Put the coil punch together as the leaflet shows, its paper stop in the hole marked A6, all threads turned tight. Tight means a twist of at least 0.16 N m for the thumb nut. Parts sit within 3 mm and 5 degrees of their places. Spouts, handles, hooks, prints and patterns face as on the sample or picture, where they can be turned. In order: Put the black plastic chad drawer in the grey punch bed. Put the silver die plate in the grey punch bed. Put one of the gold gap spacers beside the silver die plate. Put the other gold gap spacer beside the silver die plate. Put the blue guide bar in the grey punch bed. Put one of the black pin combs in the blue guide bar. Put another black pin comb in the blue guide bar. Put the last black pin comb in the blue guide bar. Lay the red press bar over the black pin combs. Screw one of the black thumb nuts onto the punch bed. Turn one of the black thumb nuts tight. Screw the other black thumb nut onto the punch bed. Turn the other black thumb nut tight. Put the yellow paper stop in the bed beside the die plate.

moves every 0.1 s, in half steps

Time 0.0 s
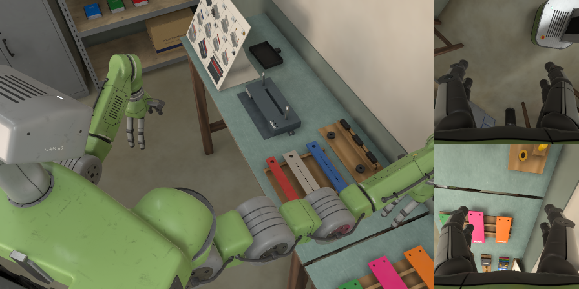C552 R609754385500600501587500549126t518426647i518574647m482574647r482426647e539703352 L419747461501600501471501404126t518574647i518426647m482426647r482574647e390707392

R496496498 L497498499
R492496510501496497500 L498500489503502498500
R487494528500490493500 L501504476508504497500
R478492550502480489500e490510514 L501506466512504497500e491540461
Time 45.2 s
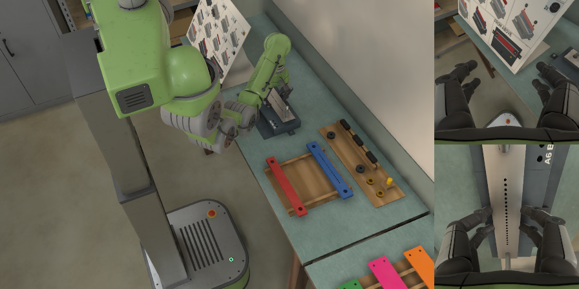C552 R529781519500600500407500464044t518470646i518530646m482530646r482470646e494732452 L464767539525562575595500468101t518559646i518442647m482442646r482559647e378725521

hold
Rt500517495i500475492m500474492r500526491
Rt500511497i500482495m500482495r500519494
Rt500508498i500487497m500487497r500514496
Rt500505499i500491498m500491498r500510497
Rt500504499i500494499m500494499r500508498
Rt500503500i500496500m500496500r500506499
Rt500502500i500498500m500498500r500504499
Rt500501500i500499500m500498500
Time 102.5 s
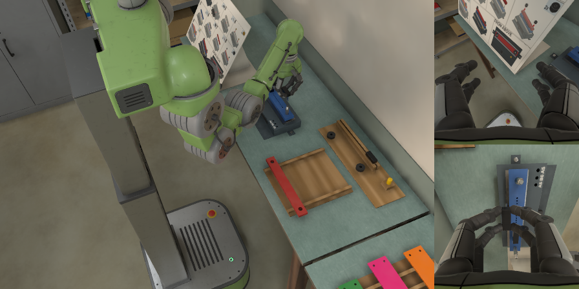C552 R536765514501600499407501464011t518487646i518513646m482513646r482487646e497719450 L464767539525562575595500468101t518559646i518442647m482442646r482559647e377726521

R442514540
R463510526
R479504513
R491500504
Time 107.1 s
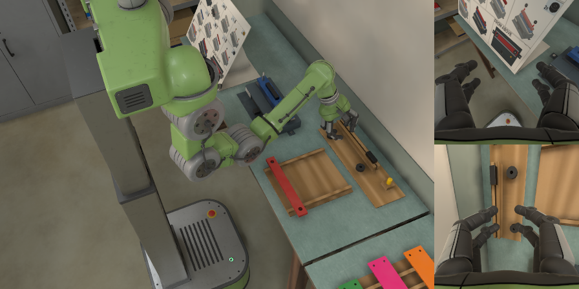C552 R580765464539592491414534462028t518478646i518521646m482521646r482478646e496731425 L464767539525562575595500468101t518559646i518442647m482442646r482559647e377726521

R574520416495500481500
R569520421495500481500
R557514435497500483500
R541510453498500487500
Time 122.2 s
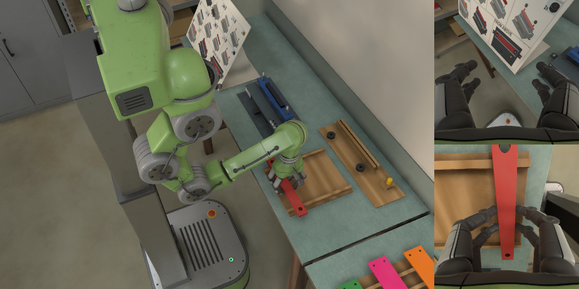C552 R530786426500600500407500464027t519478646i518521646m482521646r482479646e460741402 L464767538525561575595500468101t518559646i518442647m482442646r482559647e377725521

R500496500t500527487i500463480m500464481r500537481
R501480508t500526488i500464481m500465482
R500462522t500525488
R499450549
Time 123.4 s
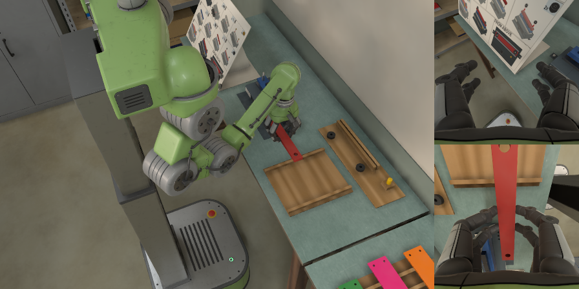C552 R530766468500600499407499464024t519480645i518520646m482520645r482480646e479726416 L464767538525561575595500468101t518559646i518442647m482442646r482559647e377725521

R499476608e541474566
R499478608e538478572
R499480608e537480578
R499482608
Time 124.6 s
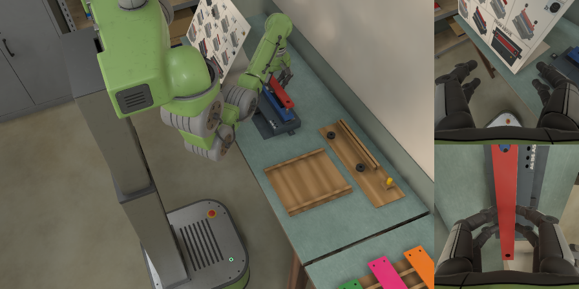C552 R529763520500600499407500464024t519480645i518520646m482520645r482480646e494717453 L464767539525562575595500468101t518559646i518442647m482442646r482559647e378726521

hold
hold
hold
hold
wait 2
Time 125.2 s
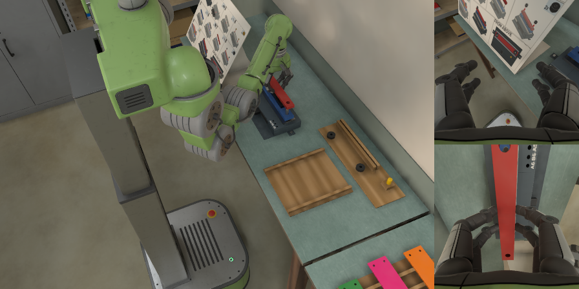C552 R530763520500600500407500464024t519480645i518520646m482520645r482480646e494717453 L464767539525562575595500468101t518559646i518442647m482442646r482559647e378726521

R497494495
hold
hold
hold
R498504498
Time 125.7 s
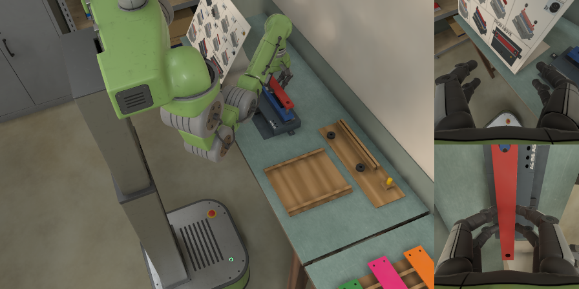C552 R529763519500600500407500464024t519480645i518520646m482520645r482480646e494717453 L464767539525562575595500468101t518559646i518442647m482442646r482559647e378726521

R498510498
R499512496
R498510498
hold
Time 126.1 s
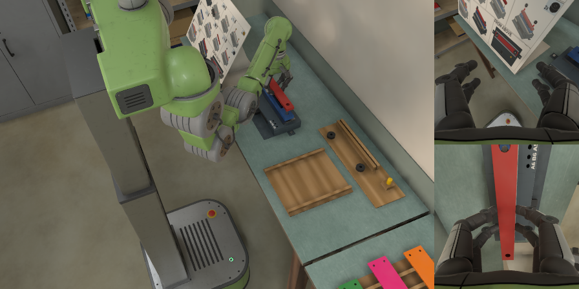C552 R529765519500600499407500464024t519480645i518520646m482520645r482480646e494719453 L464767539525562575595500468101t518559646i518442647m482442646r482559647e378726521

R498500498
hold
hold
R498506498
R498516498
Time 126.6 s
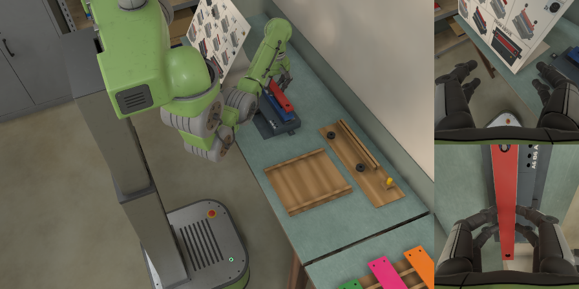C552 R529767519500600500407500464024t519480645i518520646m482520645r482480646e494719453 L464767539525562575595500468101t518559646i518442647m482442646r482559647e378726521

R498520498
R498516498
R498510498
hold
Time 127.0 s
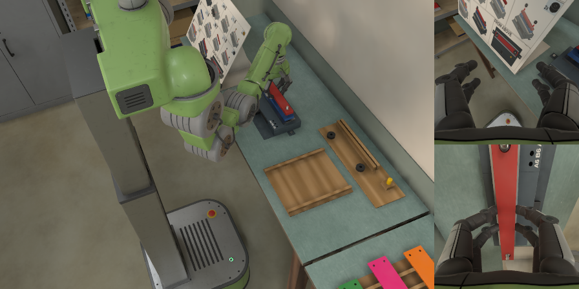C552 R529771519500600500407500464024t519480645i518520646m482520645r482480646e494721452 L464767539525562575595500468101t518559646i518442647m482442646r482559647e378726521

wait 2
Rt500513496i500481493m500481493r500519493
Rt500499500i500499500m500499500r500501500
Ri500501500m500501500r500499500
R499492496500498500500t500499500i500501500m500501500r500499500
R503476492498496500500t500499500i500501500m500501500r500499500
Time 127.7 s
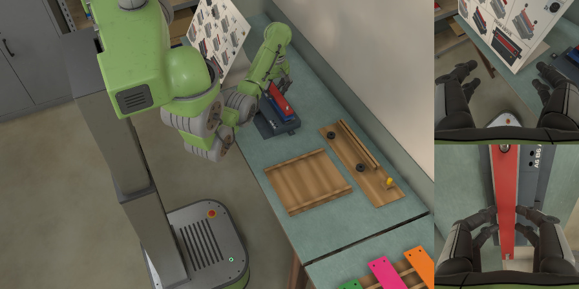C552 R529770519500600500407500463028t519478646i518522646m482522646r482478646e494721452 L464767539525562575595500468101t518559646i518442647m482442646r482559647e378726521

R511462486499492496500t500498500i500502500m500502500r500498500
R523458476496482491500i500502499m500503499r500498499
R533466463492474488500t500497500i500503500m500503500r500497500
R540476458490468486500i500503500m500503500r500497500
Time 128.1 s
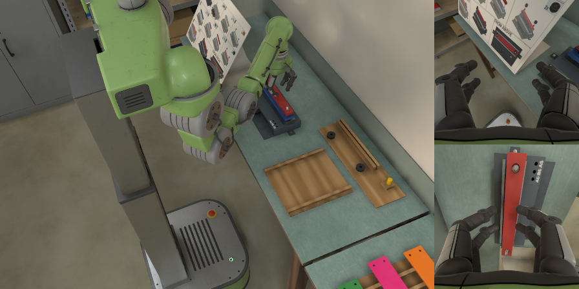C552 R534763515505600497412503453033t519476646i518524646m482525646r482476646e494717451 L464767539525562575595500468101t518559646i518442647m482442646r482559647e378726521

R542484457491466484500t500498501m500502501
R543490455491466484500
R543494455491468484500t500499500
R543496455491468484500
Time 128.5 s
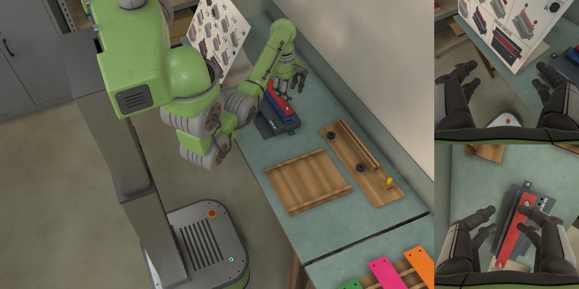C552 R543761506518598493427509433037t519474647i518526646m482527647r482474646e494717446 L464767539525562575595500468101t518559646i518442647m482442646r482559647e378726521

R542498457491466484500
R542502457491466484500r500499500
R543504455493468484500
R541508455493468484500
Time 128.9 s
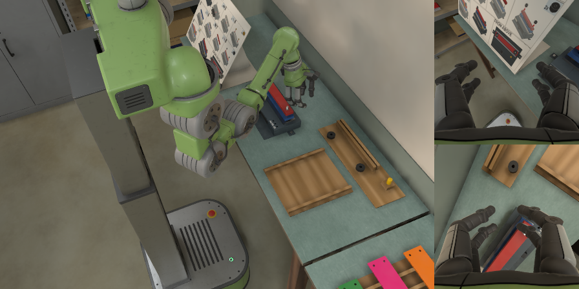C552 R553761497530595493446511416037t519473646i518526646m482527647r482473646e492720439 L464767539525562575595500468101t518559646i518442647m482442646r482559647e377726521

R543508455491468484500
R543512455491468484500
R543514455491466482500
R543518455491466482500
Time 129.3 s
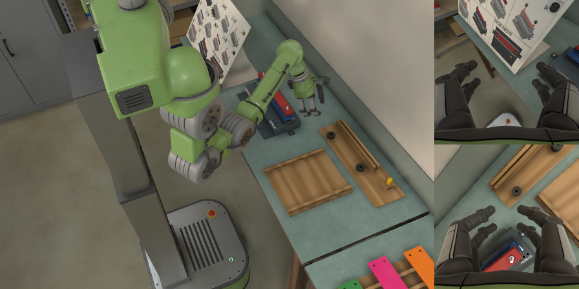C552 R561763490540592495466510407037t519473646i518526646m482527647r482473646e490724432 L464767539525562575595500468101t518559646i518442647m482442646r482559647e377726521

R543522455491468484500
R540528457493468484500
R538534460492470486500
R528536469496478489500
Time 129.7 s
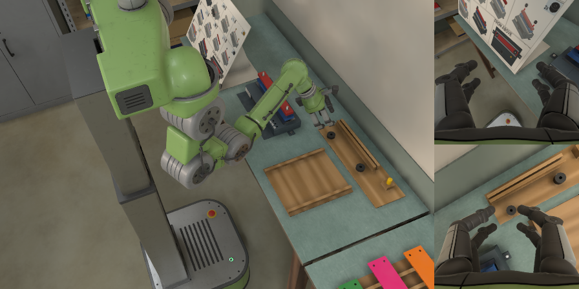C552 R571769480551586501493506400037t519473646i518526646m482527647r482473646e487730424 L464767539525562575595500468101t518559646i518442647m482442646r482559647e377726521

R518534479497486491500
R508526489
R503514494
R500504498
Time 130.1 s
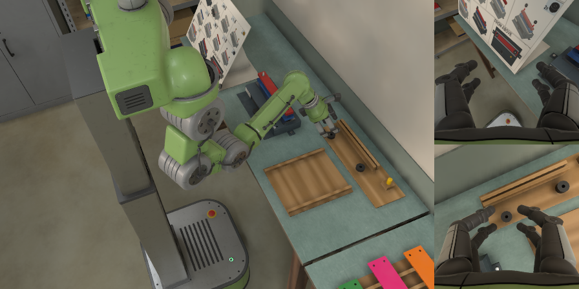C552 R574774478554584504499505400037t519473646i518526646m482527647r482473646e486732422 L464767538525562575595500468101t518559646i518442647m482442646r482559647e377726521

hold
hold
hold
hold
R502502498499500508500t500504500i500496500m500495500r500504500
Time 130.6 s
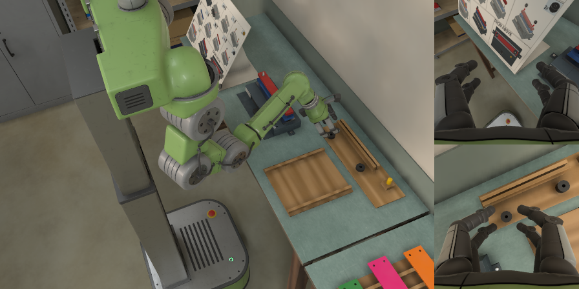C552 R574775478554584504499505400037t519473646i518526646m482527647r482473646e486732422 L464767539525562575595500468101t518559646i518442647m482442646r482559647e377726521

R504508501499498516500
R506510501500500524500t500504500i500496500m500495500
R506516499499500530500t500504500i500496500m500495500r500504500
R510516500498500534500t500504500i500496500m500497500r500504500
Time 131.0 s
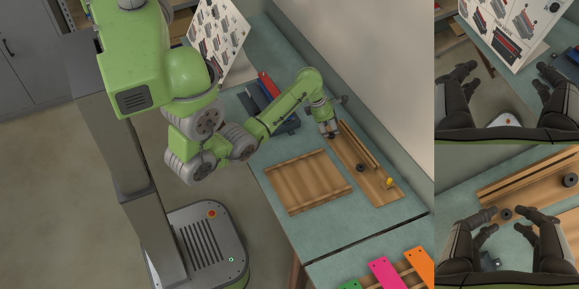C552 R574777478540591503499504400028t519478646i518522646m482521647r482477646e492729425 L464767539525561575595500468101t518559646i518442647m482442646r482559647e377726521

R510518500497500538500t499500500i500500501m500499500r500500501
R508518501497500538500t500505498i500492498m500491497r500508498
R508518501498500536500t500501500i500499500m500499500r500501500
R508520499498500534500t500504499i500494498m500495498r500506498
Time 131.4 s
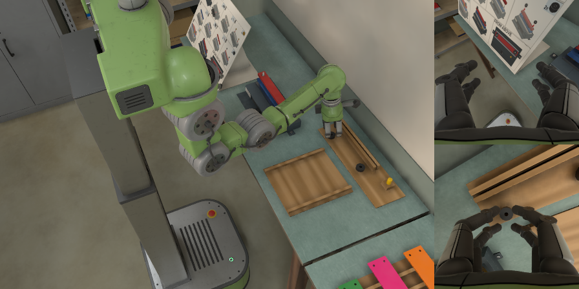C552 R576782478515599501498501400019t518482645i518517646m482515645r482482645e505723432 L464767539525562575595500468101t518559646i518442647m482442646r482559647e377726521

R506522499499500530500t500508498i500489496m500489496r500511496
R502526498501500518500t500499501i500502501m500503501r500499501
R500528498501500508500
R498518498r500493503
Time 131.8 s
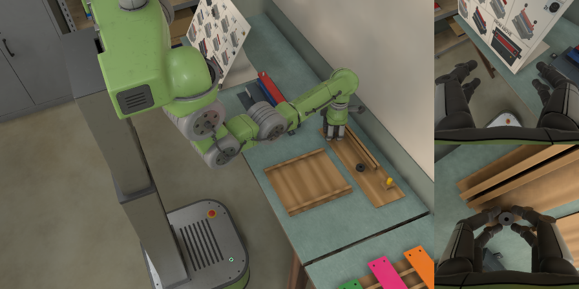C552 R577788478499600500498500400019t518482646i518517646m482517646r482483646e513719435 L464767539525562575595500468101t518559646i518442647m482442646r482559647e377726521

hold
hold
hold
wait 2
Rt500505500i500495500m500495500r500505500
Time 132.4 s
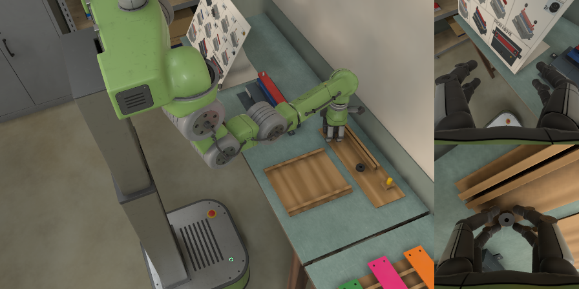C552 R576788479500600500498500400021t518481647i518519647m482519646r482481647e513720435 L464767539525562575595500468101t518559646i518442647m482442646r482559647e377726521

hold
Rt500505500i500495500r500505500
Rt500505500i500495500m500495500r500505500
Rt500505500i500495500m500495500r500505500
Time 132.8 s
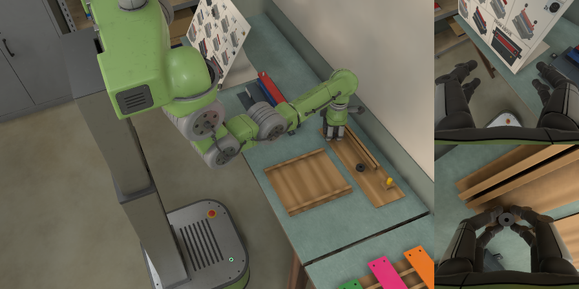C552 R576788479500600500498500400010t518488647i518513647m482513646r482487647e513720435 L464767539525562575595500468101t518559646i518442647m482442646r482559647e377726521

Rt500505500i500495500m500495500r500505500
Rt500501500i500497500m500498500r500506500
Rt500503498i500495498m500495498r500505498
Rt500507496i500489495m500489495r500510495
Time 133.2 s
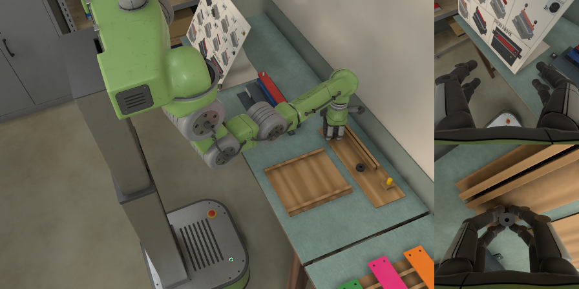C552 R576788479500600500498500400006t518490647i518511647m482511647r482490648e513720435 L464767539525562575595500468101t518559646i518442647m482442646r482559647e377726521

Rt500510495i500485493m500485493r500513493
R496490501500496500500t500508497i500489495m500488495r500510495e498492502
R488472510500492500500e493484503 Le500498500
R478460522500484500500m500490496e488480508 Le500502500
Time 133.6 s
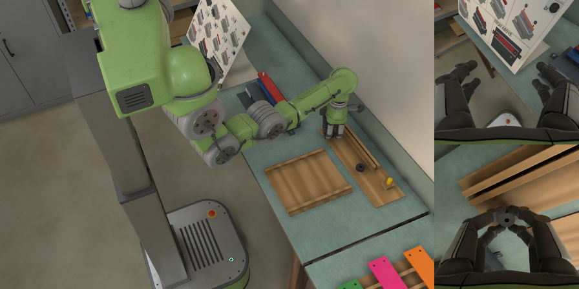C552 R576786480500600500501500400002t519491646i518509646m482509646r482491646e513718436 L464767539525562575595500468101t518559646i518442647m482442646r482559647e377725521

R465460536500472500500
R457458547500464500500
R452462550500462500500
R452468550500462500500
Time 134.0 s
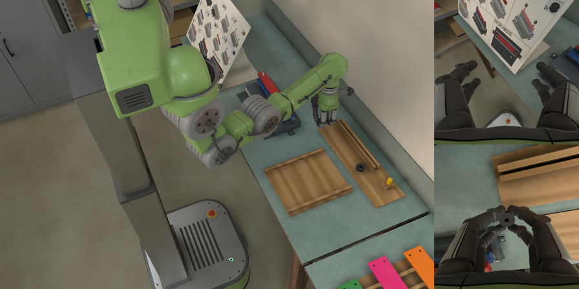C552 R568778489500600500523500403002t519492646i518509646m482509646r482491646e509715439 L464767539525562575595500468101t518559646i518442647m482442646r482559647e377726521

R453470548500462500500i500489495r500511495
R454470551502462502500i500488495m500489495
R452472550502462502500r500512495
R452474550500462500500
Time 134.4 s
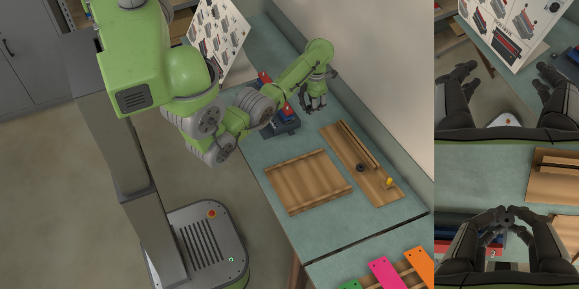C552 R559773498500600500546500411002t519492646i518509646m482509646r482491646e505711444 L464767539525562575595500468101t518559646i518442647m482442646r482559647e377726521

R452476550500462500500
R452478550500462500500
R452478550502462500500
R452478550502462500500
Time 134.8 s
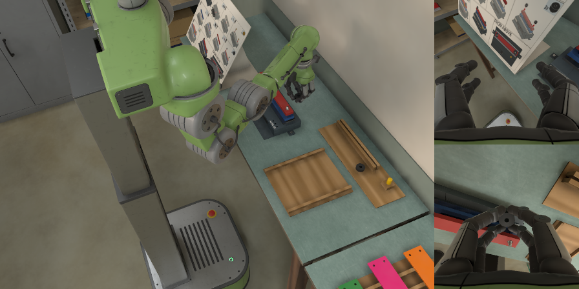C552 R549768509500600499569499427002t519491646i518509646m482509646r482491646e502708449 L464767539525562575595500468101t518559646i518442647m482442646r482559647e377726521

R453480548500462500500e488488530
R453482548500462500500e488492532 Le499494496
R452484550502462502500
R454482551502462500500
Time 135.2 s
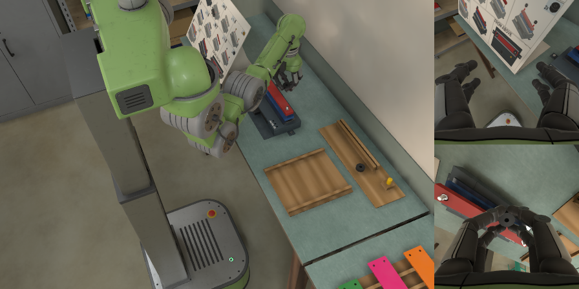C552 R540764520500600500586500449002t519491646i518509646m482509646r482491646e499705455 L464767539525562575595500468101t518559646i518442647m482442646r482559647e377726521

R452484550500462500500e486488534 Le500498500
R452486550500462500500e485490536
R454488551502462500500e487486536
R455492549502464500500e486482534
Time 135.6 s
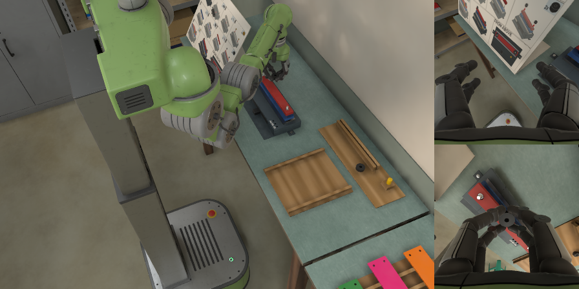C552 R529761533500600499597500478002t519491646i518509646m482509646r482491646e496702463 L464767539525562575595500468101t518559646i518442647m482442646r482559647e378726521

R455494547502464500500e485486536 Le498498500
R460500540502468500500e488496532 Le498496500
R470504529502476500500e491504525 Le498494500
R481508517500486500500
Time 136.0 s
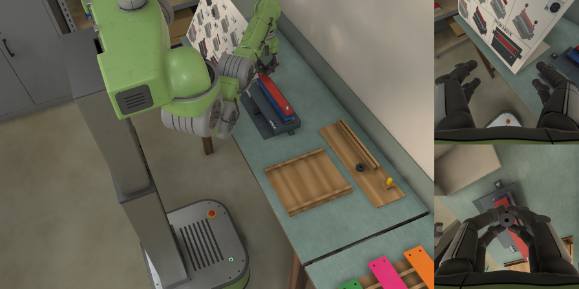C552 R521762542500600500600500500002t519491646i518509646m482509646r482491646e494701469 L464767539525562575595500468101t518559646i518442647m482442646r482559647e378725521

R491508506
R496506499502498500500
hold
hold
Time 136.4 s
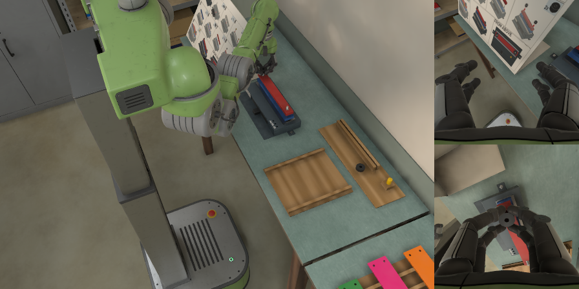C552 R520763543500600500600500503002t519491646i518509646m482509646r482491646e493701470 L464767539525562575595500468101t518559646i518442647m482442646r482559647e378725521

hold
hold
hold
R498504498
R498508498
